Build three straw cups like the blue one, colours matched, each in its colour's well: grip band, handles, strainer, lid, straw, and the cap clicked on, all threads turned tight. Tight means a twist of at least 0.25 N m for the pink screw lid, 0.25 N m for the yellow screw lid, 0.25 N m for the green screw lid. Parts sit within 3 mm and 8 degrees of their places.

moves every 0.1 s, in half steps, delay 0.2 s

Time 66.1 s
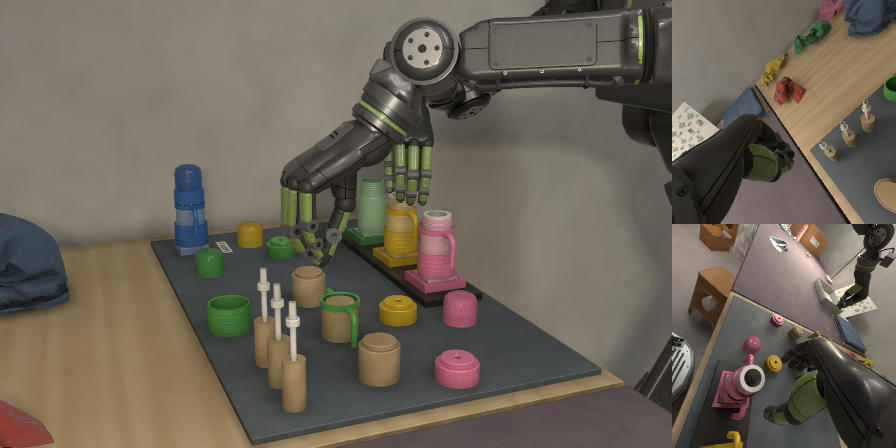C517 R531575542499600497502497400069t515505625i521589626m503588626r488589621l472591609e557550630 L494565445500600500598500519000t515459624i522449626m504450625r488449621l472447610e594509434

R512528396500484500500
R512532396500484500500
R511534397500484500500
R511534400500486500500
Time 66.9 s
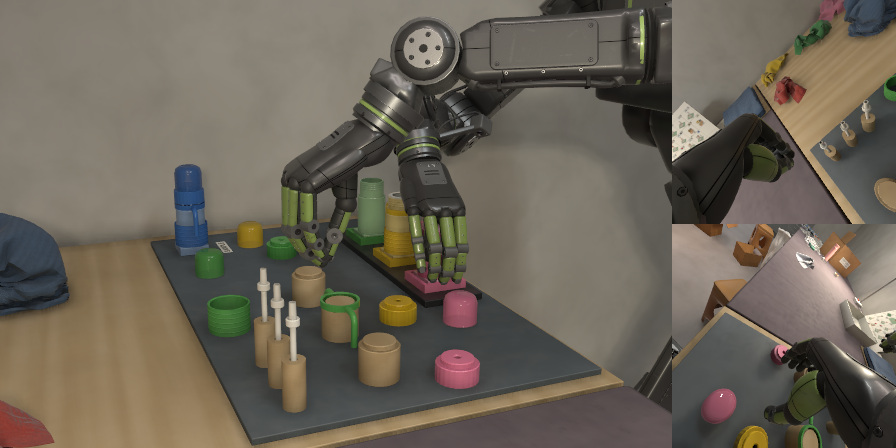C517 R535588499500600500524500403069t515505625i521589626m503588626r488589621l472591609e551555591 L494565445500600500598500519000t515459624i522449626m504450625r488449621l472447610e594509434

R509544414499490501500
R508540437499492501500e509472430
R504530463e499472456
R499514489e498486482
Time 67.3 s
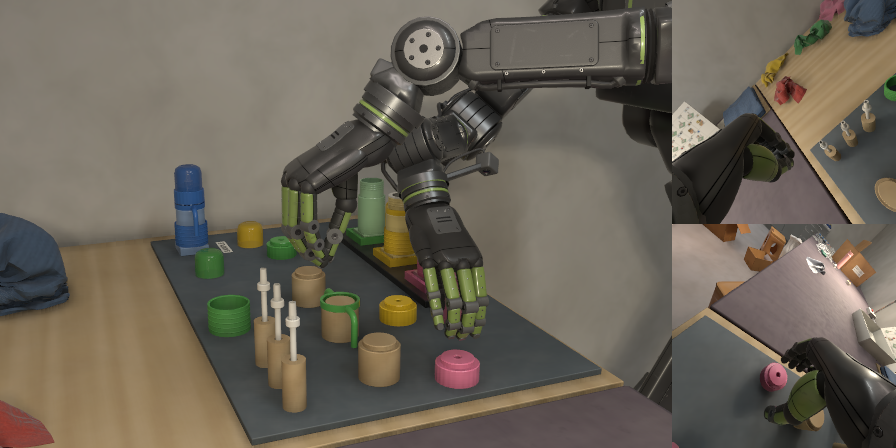C517 R537600475500600501535500406069t515505625i521589626m503588626r488589621l472591609e553550565 L494565444500600500598500519000t515459624i522449626m504450625r488449621l472447610e594509434

R500504500
hold
hold
hold
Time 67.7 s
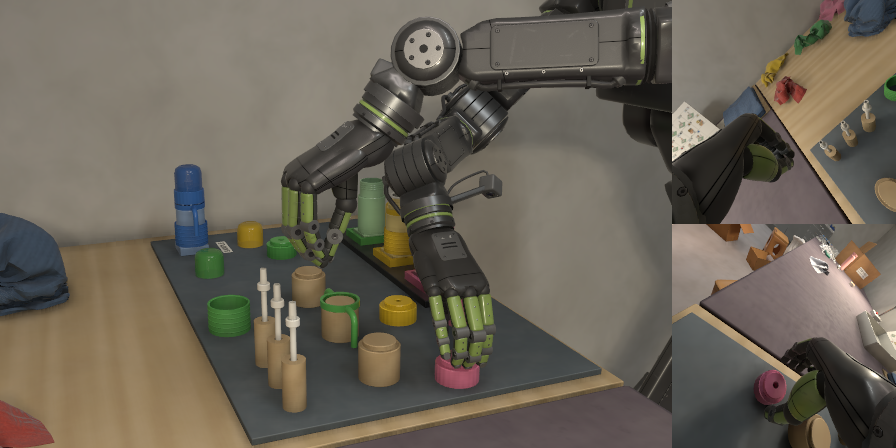C517 R537603472500600500535500406069t515505625i521589626m503588626r488589621l472591609e553548563 L494565444500600500598500519000t515459624i522449626m504450625r488449621l472447610e594509434

hold
R502496504
R500496506
hold
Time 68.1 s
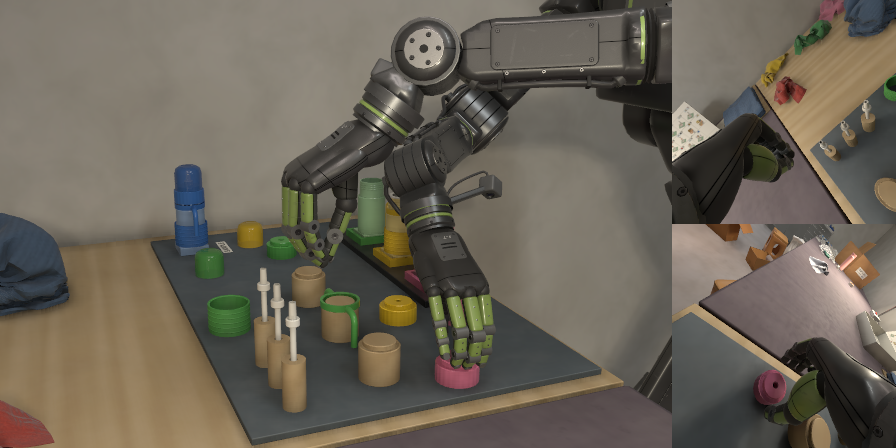C517 R537603472500600500535500406069t515505625i521589626m503588626r488589621l472591609e553548563 L494565444500600500598500519000t515459624i522449626m504450625r488449621l472447610e594509434

hold
hold
R503512503t500504500i500496500m501495500r500495500l500495501e498496496
R506524503e497494495
R503530503t500504500i500496500m500495500r500495500l500495500e497492492
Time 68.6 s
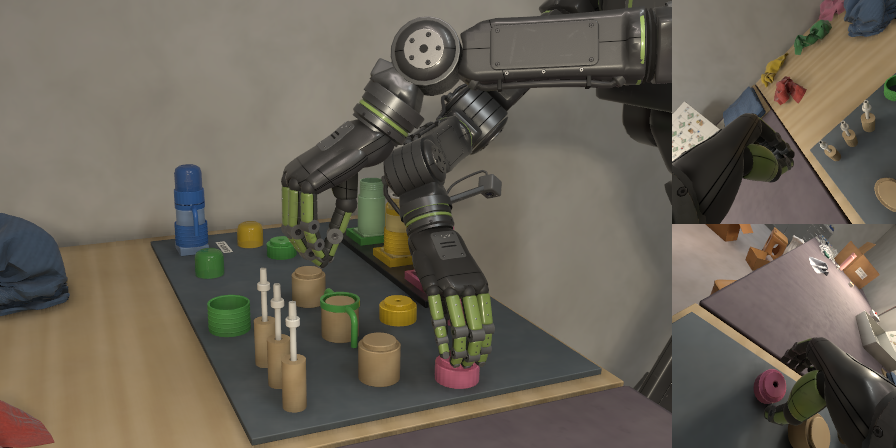C517 R537603472500600500535500406069t515505625i521589626m503588626r488589621l472591609e553548564 L494565444500600500598500519000t515459624i522449626m504450625r488449621l472447610e594509434

R501528501t500504500i500496500m500495500r500495500l500496500e498492490
R503518503i500496500m500495500r500495500l500496500e500494492
R502506504t500504500i500495500m500495500r500495500l500496500e498494493
Rt500504500i500495500m500494500r500495500l500496500e498496496
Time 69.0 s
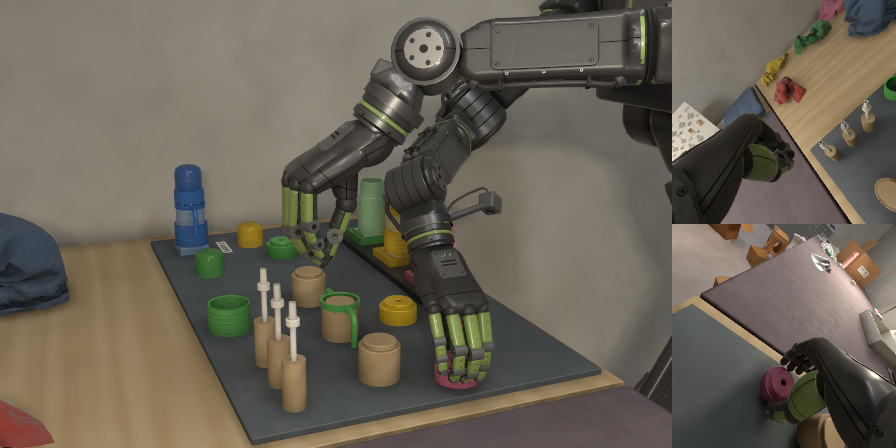C517 R537609472500600500535500406059t515509625i521584626m504582626r488582621l472584609e552547563 L494565444500600500598500519000t515459624i522449626m504450625r488449621l472447610e594509434

R500498503t500504500i500495500m500494500r500495500l500496500
Rt500499500i500495500m500500499r500495500l500496500
Rt500501500i500499500m500499500r500495500l500495500
Rt501516498i500493499m500495499l500495500
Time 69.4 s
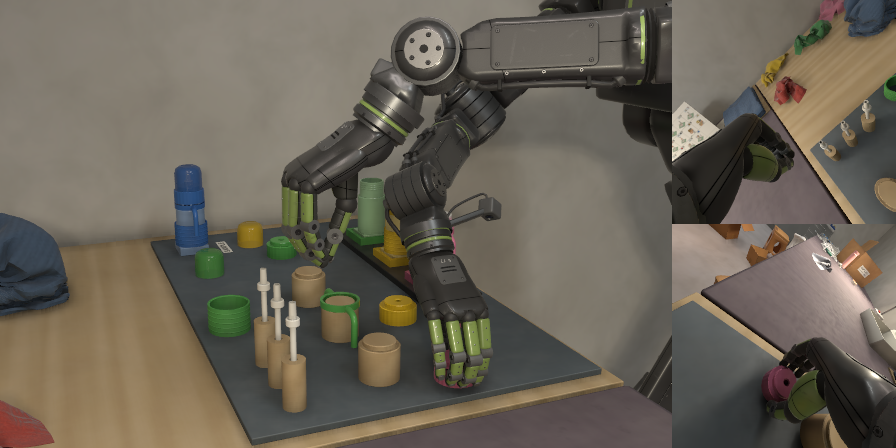C517 R537610472500600500535500406051t515511625i521577626m504576626r488575622l472578609e552546563 L494565444500600500598500519000t515459624i522449626m504450625r488449621l472447610e594509434

Rt502532493i499486497m500490498
R502494504500498500500t503542488i499479495m500488496
R502478510500496500500t503539489m501487496e486488509
R503460521500494500500t502539488i499476494m501484496r500497500l500497500e470480524
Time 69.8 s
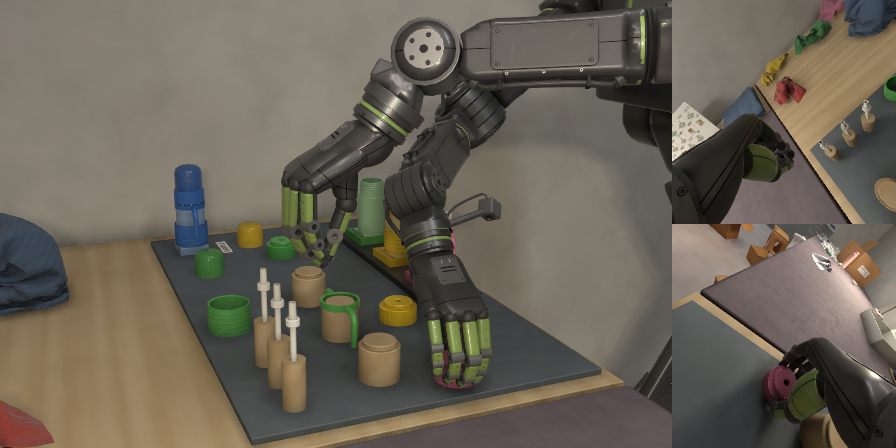C517 R537610472500600500535500406048t516514624i521577626m504576626r488571622l472573609e552546563 L494565444500600500598500519000t515459624i522449626m504450625r488449621l472447610e594509434

R503448548500488500500e463482547
R503440572500480500500e464484567
R501440586500472500500e467484573
R503442593501468499500
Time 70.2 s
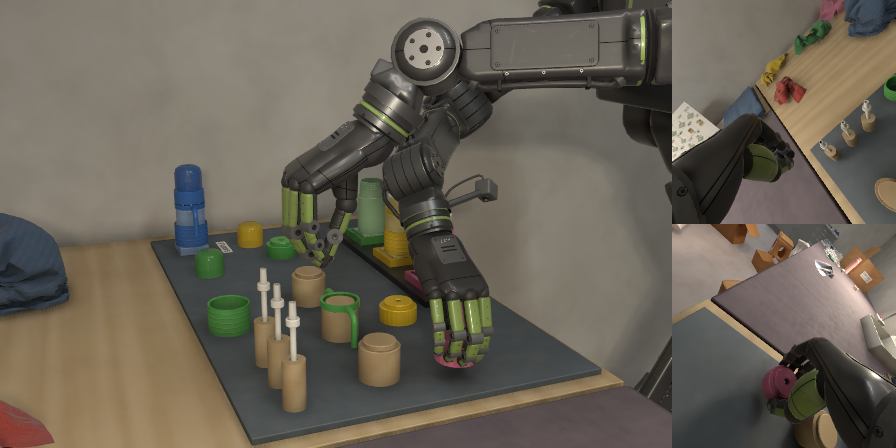C517 R538603477500600500541500409047t516515624i521577626m503576626r488569622l472571609e546543570 L494565444500600500598500519000t515459624i522449626m504450625r488449621l472447610e594509434

R504444595501468499500
R504446595500466497500
R501450598501464499500
R501452598501464499500
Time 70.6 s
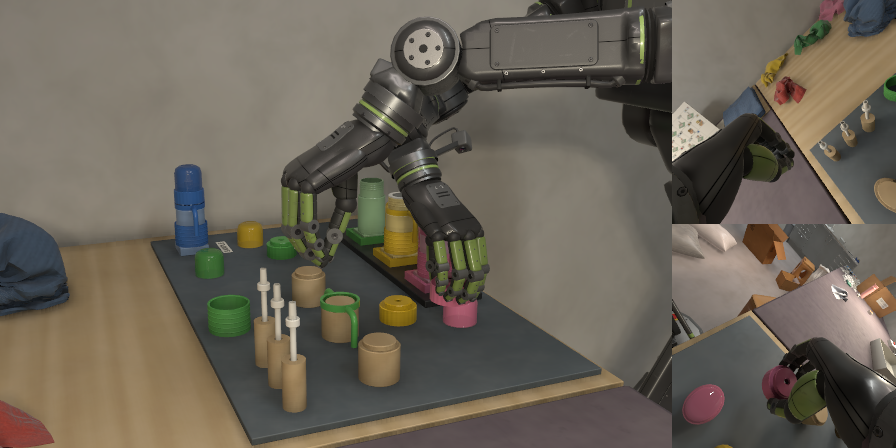C517 R538591497499600500560501420047t516515624i521577626m503576626r488569622l472570609e540540587 L494565445500600500598500519000t515459624i522449626m504450625r488449621l472447610e594509434

R502454600501464499500
R502456600501464499500e492472563
R502460600501466499500e497472564
R503464602501468499500e502476564
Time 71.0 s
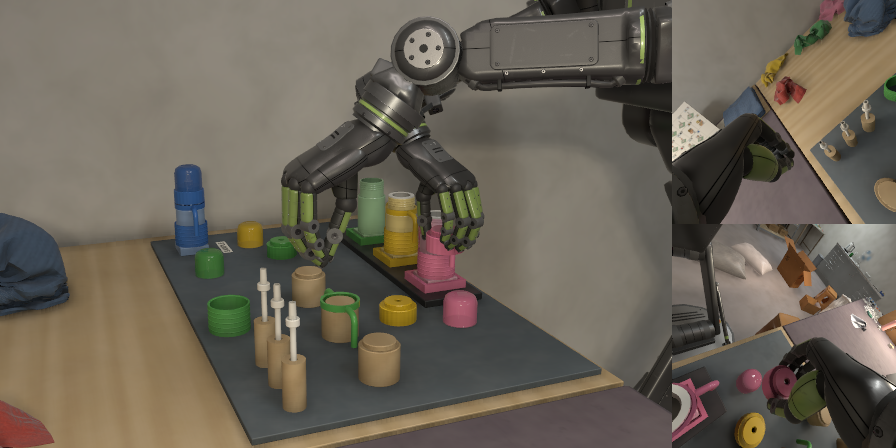C517 R538581518499600500579500438047t516515624i521577626m503576626r488569622l472570609e538536602 L494565445500600500598500519000t515459624i522449626m504450625r488449621l472447610e594509434

R503476599501472499500
R501488589501476499500
R502506564501482499500t502539488m501483495
R502518537500488500500
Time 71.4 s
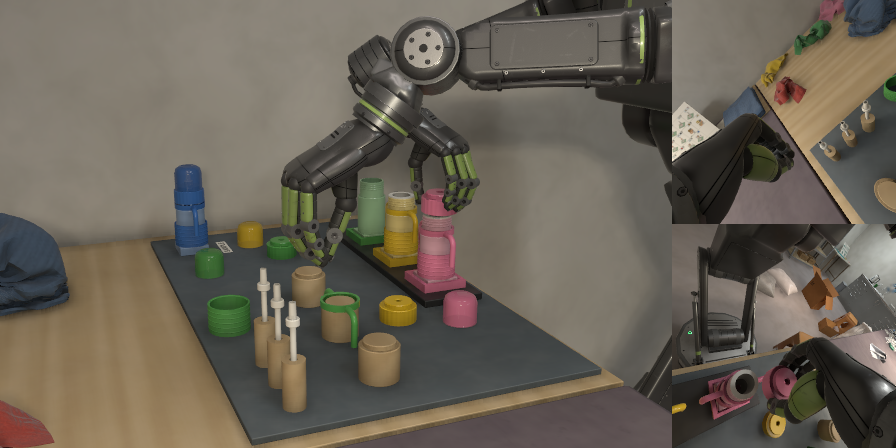C517 R538574540499600500591501459047t516515624i521577626m503576626r488569622l472570609e539530617 L494565445500600500598500519000t515459624i522449626m504450625r488449621l472447610e594509434

R501514514t501536489i499477494m501484495
R502504504t500528493i500482496m502486496
Rr500496499
Rm501487496
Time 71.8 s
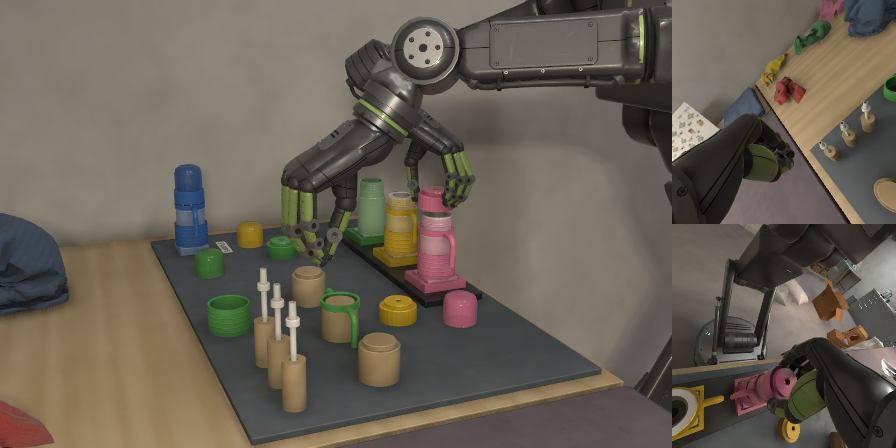C517 R538576549500600500595500467047t515515624i521577626m503576626r488569622l472570609e541530623 L494565445500600500598500519000t515459624i522449626m504450625r488449621l472447610e594509434

hold
Rt501531492r500499500
R501498499t502535491i498480496m501486496
Rt503539489i498478495m501484496
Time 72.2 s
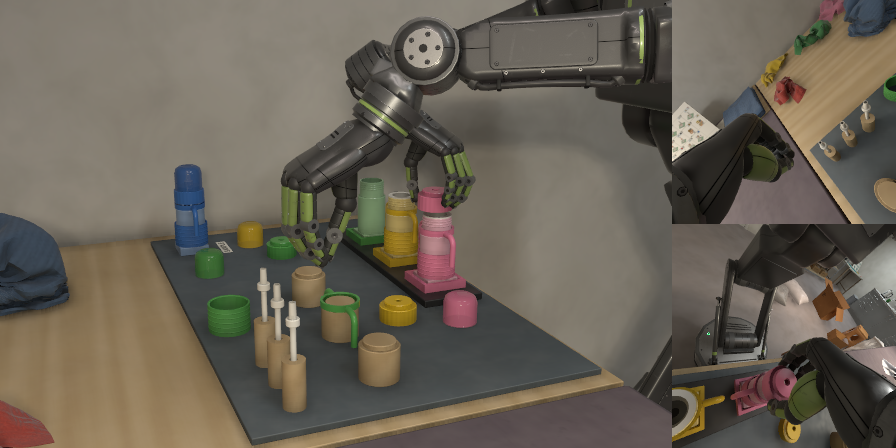C517 R538577549500600500595500467047t515514624i522576625m504576626r488567621l472570609e541530623 L494565445500600500598500519000t515459624i522449626m504450625r488449621l472447610e594509434

Rt503541488i498477494m501484495
R503498500i499477494
Rt503540488
Rt503537490i499478495
R504500501t502529493i499483496m501487496
R507506501
R507510501499500499500
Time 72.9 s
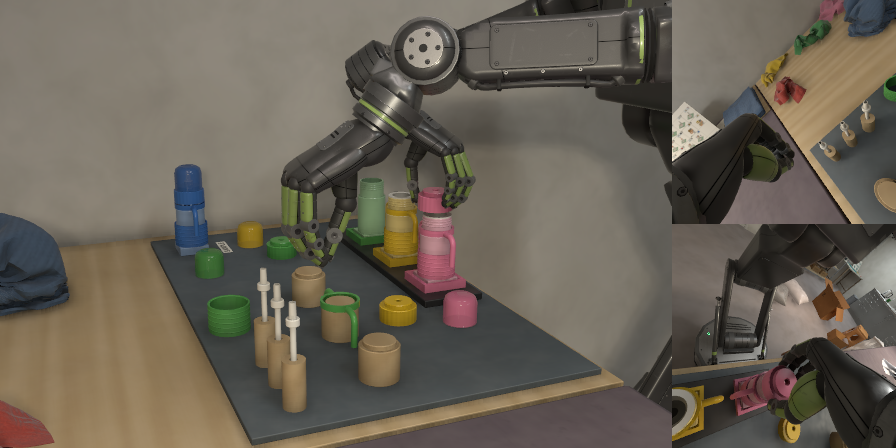C517 R538577549500600500595500467047t515515624i522576626m504576626r488567621l472570609e541530623 L494565445500600500598500519000t515459624i522449626m504450625r488449621l472447610e594509434

R504514501r500500499
R503514500t502533492i499481496m501486496
R503514500t502537490i498479495m501485496r500498500
R501510501t503541488i498477494m500484495r500497500
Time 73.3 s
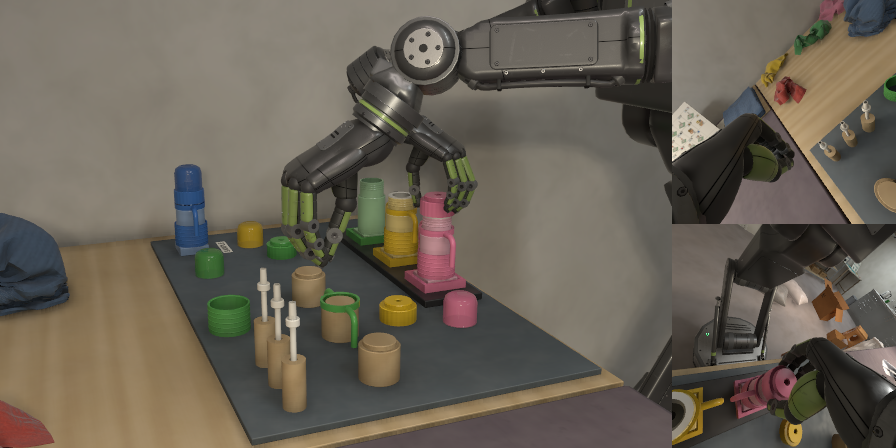C517 R539579549500600499595499467047t515514624i522576625m504576626r488567621l472570609e541532623 L494565445500600500598500519000t515459624i522449626m504450625r488449621l472447610e594509434

R501506501
R503502500500504500500m501484495r501500500
R503500500500508500500r500501500
R501500501500512500500
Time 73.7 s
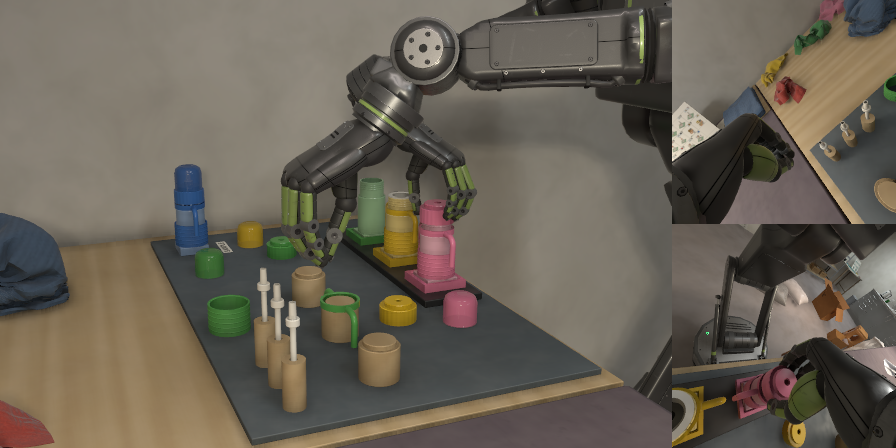C517 R539582549501600499595499467047t515515624i521576625m503576625r487566621l472570609e542533623 L494565445500600500598500519000t515459624i522449626m504450625r488449621l472447610e594509434

R503500500500514500500r500498500
R503500500501516501500
R503500500500516500500
R503500500499534501500r500501500
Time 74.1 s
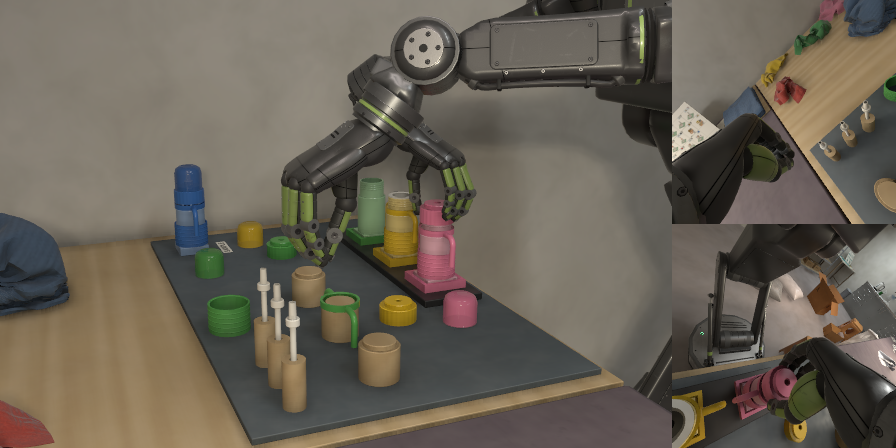C517 R539582549500600499592499460047t515514624i521576625m504576625r487567621l472570609e543533624 L494565445500600500598500519000t515459624i522449626m504450625r488449621l472447610e594509434

R503500500500572503500e527492557
R504502501500598503500
R504502501499606501500r500498499
R503502500499604501500
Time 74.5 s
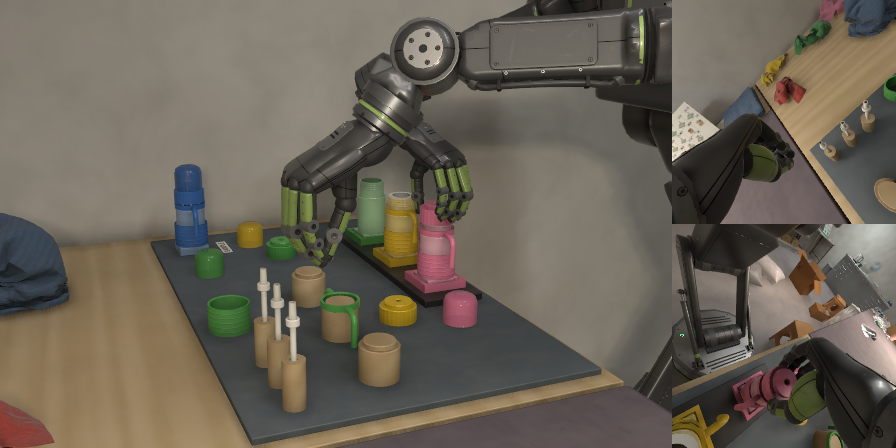C517 R539582549499600500575501434047t515514624i521576625m504576625r487567622l472570609e546532632 L494565445500600500598500519000t515459624i522449626m504450625r488449621l472447610e594509434

R504502498499600501500e542510543
R505502497499598501500e549548523
R504502498499600501500e552576501
R503502500500604503500
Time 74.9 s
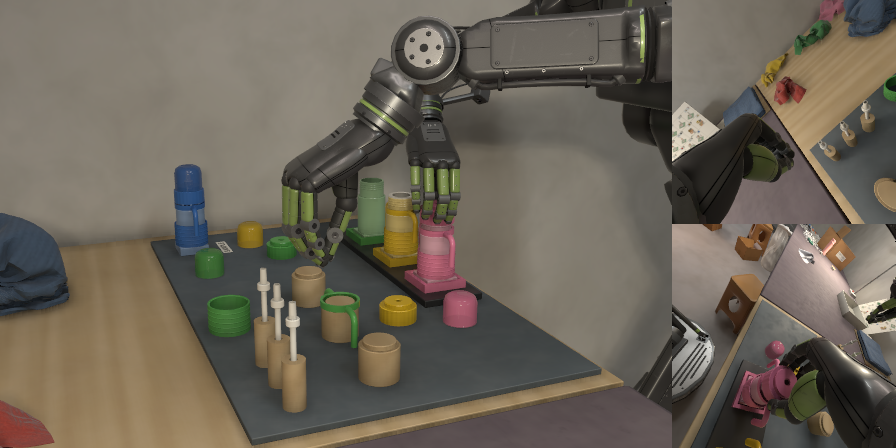C517 R540582548498600501508501400047t514514624i521576625m504576625r487567621l472570609e555531645 L494565445500600500598500519000t515459624i522449626m504450625r488449621l472447610e594509434

R501502499500606503500r501497500
R501504499500606503500e526588429
R501502499501608501500
R503502500500598500500r500501500
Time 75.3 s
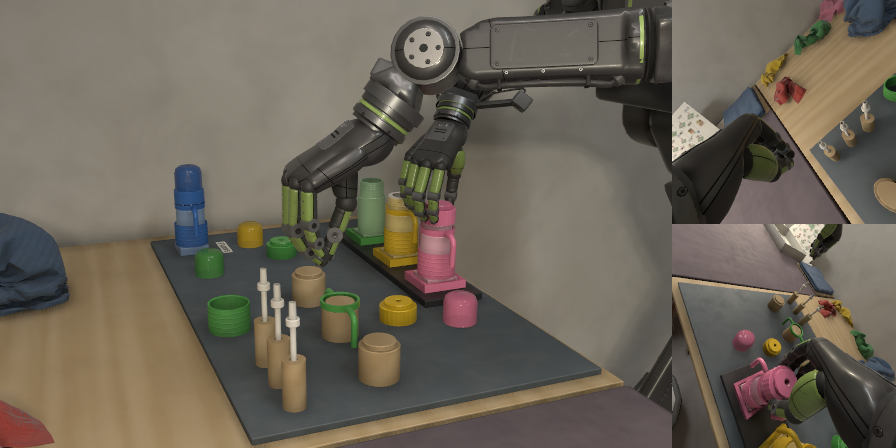C517 R539582548498600501437500422047t514515624i521576625m504576625r487567621l472570609e564546641 L494564445500600500598500519000t515459624i522449626m504450625r488449621l472447610e594509434

R504502498500566503500
R504502501501540501500
R504502501501528499500t505540488r500497499
R503502500501524499500
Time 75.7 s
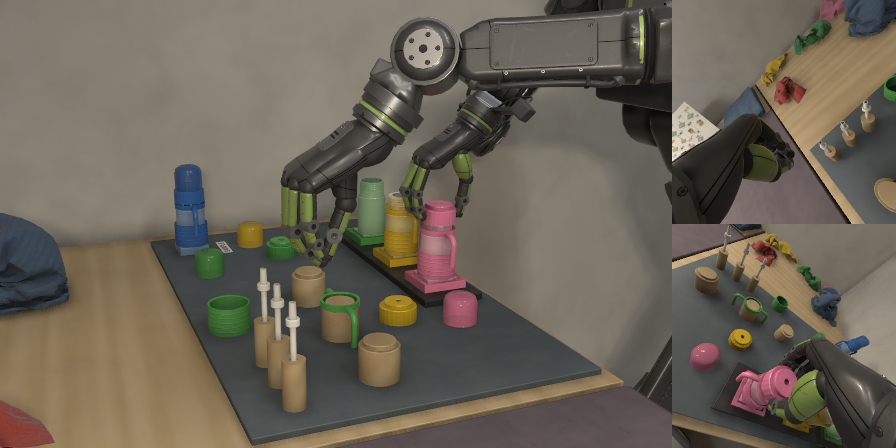C517 R539582548499600502402499478047t514515624i521576625m504576625r488568622l472570609e568562624 L494565445500600500598500519000t515459624i522449626m504450625r488449621l472447610e594509434

R503502500501524501500
R502498491497522503500e545542446
R503500494499524501500e615576410
R503504505501528499500e623566404 L503496500
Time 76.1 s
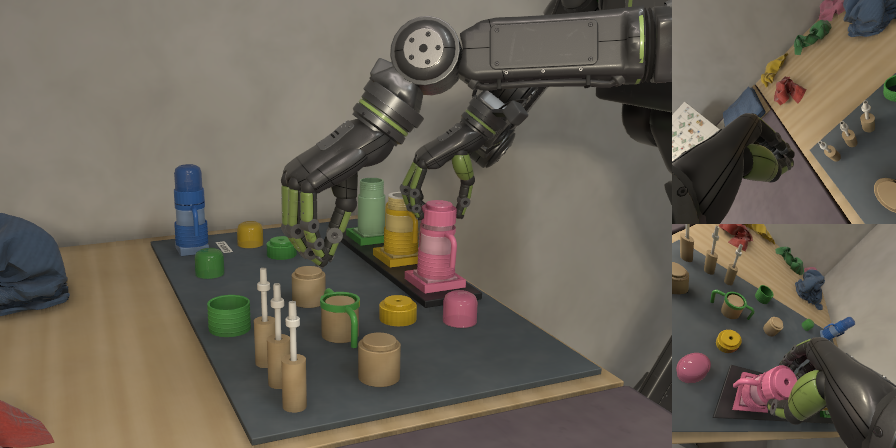C517 R539582548499600502400499498047t515514624i521576625m504576625r487567621l472570609e569566617 L494565445500600500598500519000t515459624i522449626m504450625r488449621l472447610e594509434

R505504510504520498500e574532438
R504504504503508500500
hold
hold
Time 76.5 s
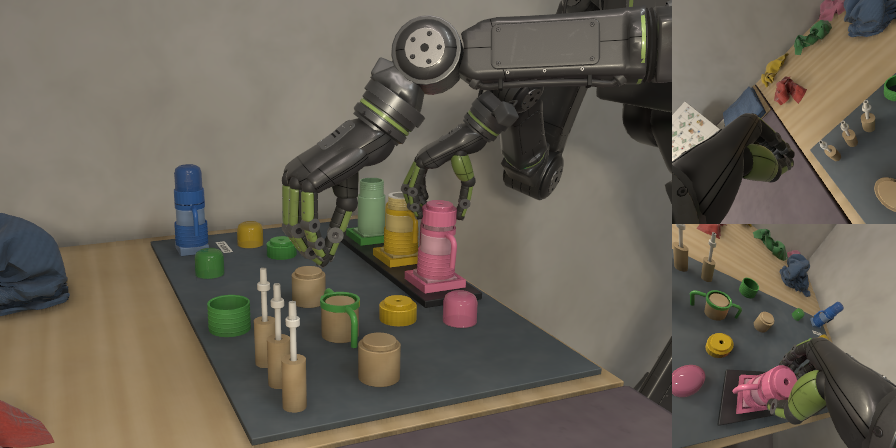C517 R539582548499600503401499515047t516514624i521576625m504576625r487566621l472570609e589577600 L495564444500600500598500519000t515459624i522449626m504450625r488449621l472447610e594509434

Rt503539489i499478495m501485496r501500500
R503506503501496499500t501519497i500489498m500492498r500499500
R503510503501492499500t500499500i500501500m500500501r499500500
R503510503499492499500t500498500i500502500m500502500r500502500l500503500
